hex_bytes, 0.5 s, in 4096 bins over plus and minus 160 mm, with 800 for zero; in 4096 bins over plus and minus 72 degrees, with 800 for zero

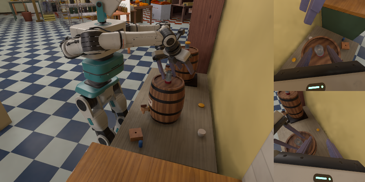R 259 385 809, 52 76 40, 61 0 -80, 64. L 193 475 899, 25 77 -58, -92 0 -40, 64. Base. Camera 787, 0 54 84, 100 1 0

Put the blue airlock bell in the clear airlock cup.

53A8178288277CE7B7A358D57DD58D8058017F47F0800800800
